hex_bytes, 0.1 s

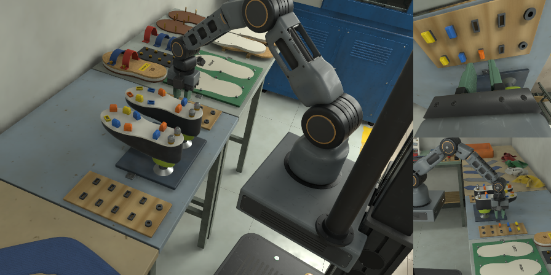R -7 746 1078, 1 100 -1, 92 -1 -39, 26. Base. Camera 830, 7 65 76, 99 -10 0

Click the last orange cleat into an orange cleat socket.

8027FF856800800800B8D800800800
